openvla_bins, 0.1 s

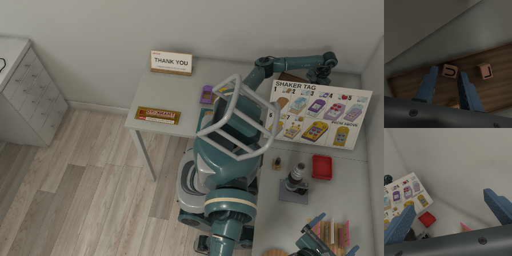R 428 308 977, 79 -42 45, 61 65 -45, 110. L 600 -181 1694, -18 64 75, -54 -70 47, 33. Base. Camera 1434, -6 -53 -85

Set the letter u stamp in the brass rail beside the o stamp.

128 128 128 128 128 128 255 128 129 131 128 128 129 76 128 128 128
